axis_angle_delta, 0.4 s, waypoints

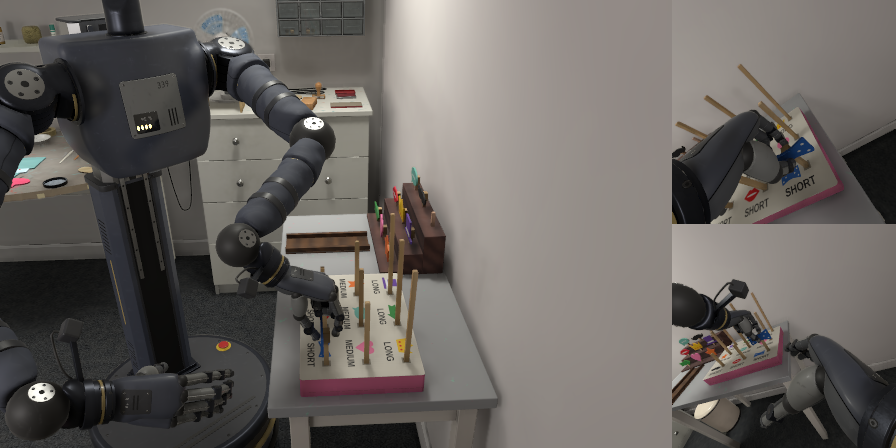R 545 -212 126, -39 80 -46, 88 47 8, 96, tips 15 -12 123, 21 106 124, 4 106 125, -13 107 122, -28 104 102. L 606 15 112, 15 12 -98, -65 -74 -19, 10, tips 15 -30 124, 16 -65 125, 7 -45 62, -10 -42 56, -22 -42 51. Base. Camera 1164 -497 719, -64 62 -46, 70 71 -1

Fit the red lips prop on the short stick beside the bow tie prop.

right position: 0.0 0.0 0.0; rotation: -0.90 0.24 -0.37 0.8
left position: 0.0 0.0 0.8; rotation: 0.82 -0.58 -0.02 2.1; gripper: 1.1; thumb: 0.0 0.2 0.0; index: -0.1 0.0 0.0; middle: -0.1 0.1 1.0; ring: 0.0 0.1 0.8; little: 0.1 0.3 0.7
base: 0.1 0.0 0.0
